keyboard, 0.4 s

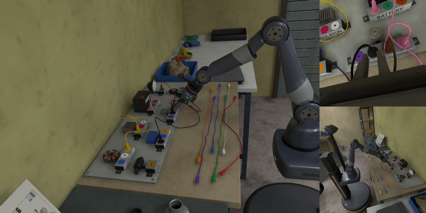R 19 618 1161, -62 76 18, 27 0 96, 21. Base. Camera 684, -5 46 88, 99 11 0

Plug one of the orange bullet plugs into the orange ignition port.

> d34 r38 w7 i5 q8 l10
